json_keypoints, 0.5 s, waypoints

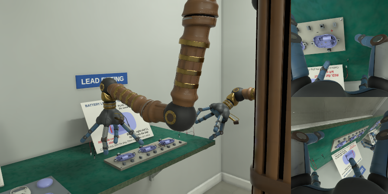R 406 -229 948, 41 66 -63, 42 47 77, 122, tips 0 -76 179, 146 0 158, 0 65 179, -146 0 158. L 582 273 939, 3 0 -100, -62 79 -1, 122, tips 0 76 179, 146 0 157, 0 -65 179, -146 0 157. Base. Camera -320 846 1302, 74 -66 -13, -67 -74 -4
{"right": {"points": [357.4, -308.5, 1023.0, 376.2, -262.2, 892.9, 436.5, -195.5, 1002.9], "thumb": [0.0, -76.2, 179.2], "index": [145.7, 0.0, 157.9], "middle": [0.0, 65.5, 179.2], "ring": [-145.7, 0.0, 157.9]}, "left": {"points": [578.2, 272.2, 1058.9, 537.8, 328.3, 937.9, 625.2, 217.0, 940.0], "thumb": [0.0, 76.5, 179.2], "index": [146.2, 0.0, 157.4], "middle": [0.0, -64.6, 179.1], "ring": [-146.2, 0.0, 157.4]}, "base": [0.0, 0.0, 0.000]}

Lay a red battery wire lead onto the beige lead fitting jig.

{"right": {"points": [334.8, -334.6, 1006.0, 373.2, -272.6, 898.1, 402.4, -225.8, 982.9], "thumb": [0.0, -55.9, 179.3], "index": [145.5, 0.0, 157.7], "middle": [0.0, 41.8, 173.8], "ring": [-145.5, 0.0, 157.7]}, "left": {"points": [594.5, 127.3, 1051.2, 594.9, 179.6, 932.0, 592.6, 78.9, 930.4], "thumb": [0.0, 56.3, 178.8], "index": [146.3, 0.0, 157.7], "middle": [0.0, -41.0, 173.1], "ring": [-146.3, 0.0, 157.7]}, "base": [-0.2, 0.1, 0.000]}
